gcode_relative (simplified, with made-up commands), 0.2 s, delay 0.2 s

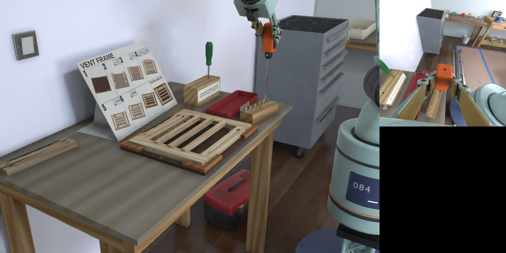R 22 -441 327, -71 0 -71, 0 100 0, 41. Camera 1458 133 627, -77 -50 -40, -54 84 -1

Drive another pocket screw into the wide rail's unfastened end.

G91 G1 X11.2 Y-8.6 Z3.3 A2.6 B0.1 C3.0 S31.6
